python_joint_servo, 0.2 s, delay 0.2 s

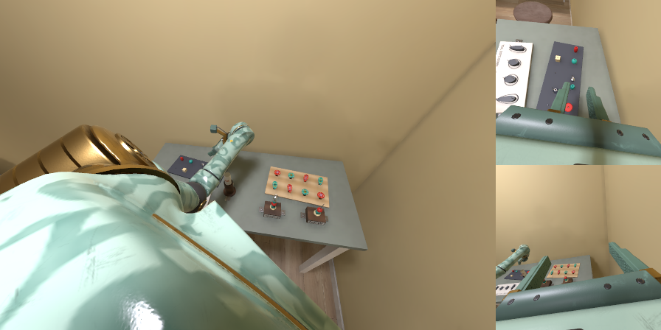R joints -18 33 37 141 -102 63 -49, 355 -279 444, 75 66 -7, 66 -75 1, 110. L joints 14 18 12 85 16 -133 -44, 342 555 141, -28 67 -69, 92 38 -1, 32. Torso joints 532. Base. Head 45 50. Camera 74 55 685, 45 46 -77, 71 -70 0
right.servo_j([-0.312, 0.569, 0.641, 2.464, -1.780, 1.101, -0.851])
right.gripper.move(0.110)
left.servo_j([0.250, 0.313, 0.206, 1.486, 0.276, -2.324, -0.762])
left.gripper.move(0.032)
torso.move(0.532)
base.move(0.000, 0.000, 0.000)
head.move(0.791, 0.871)

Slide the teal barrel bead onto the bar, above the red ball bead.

right.servo_j([-0.313, 0.568, 0.642, 2.464, -1.778, 1.101, -0.853])
left.servo_j([0.332, 0.374, 0.199, 1.084, 0.222, -2.098, -0.622])
head.move(0.788, 0.871)
